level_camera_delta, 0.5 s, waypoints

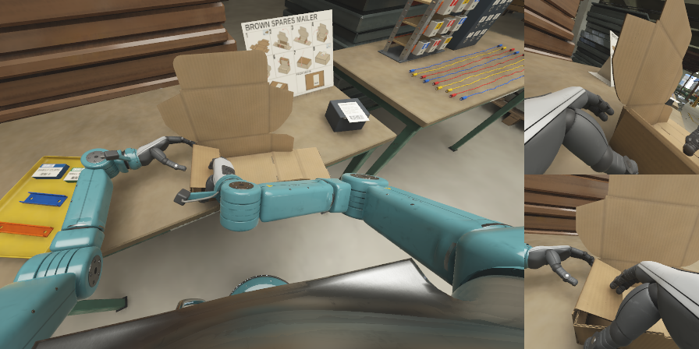R -148 412 254, -57 81 14, 12 -8 99, 86, tips 15 -3 124, 21 97 125, 4 98 125. L -243 437 371, 92 37 -13, -16 6 -99, 79, tips 15 0 124, 21 -94 125, 4 -94 125. Base. Head -10 56. Camera 1310, 0 83 56, 100 0 0

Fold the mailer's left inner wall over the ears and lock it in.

R500501500500500500501t500500500i500500500m500499500 L510500500500500501501t500500500i500500500m500500500 B500500500
